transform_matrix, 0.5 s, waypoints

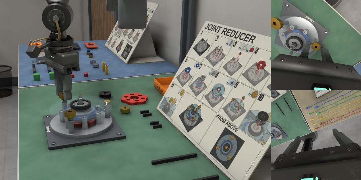R 517 -350 370, 0 0 -100, 0 -100 0, 110. L 421 206 83, 0 0 -100, -49 87 0, 35. Base. Camera 480 -656 398, 15 93 -34, 99 -16 1
right matrix: 1.000 0.000 -0.001 0.517 0.000 -1.000 0.000 -0.350 -0.001 0.000 -1.000 0.370; gripper: 0.110
left matrix: -0.874 -0.486 -0.004 0.421 -0.486 0.874 0.002 0.206 0.002 0.004 -1.000 0.083; gripper: 0.035
base: 0.000 0.000 0.000

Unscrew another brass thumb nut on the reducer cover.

right matrix: 1.000 0.000 0.000 0.517 0.000 -1.000 0.000 -0.350 0.000 0.000 -1.000 0.370
left matrix: -0.854 0.521 -0.004 0.421 0.521 0.854 -0.003 0.206 0.002 -0.005 -1.000 0.083
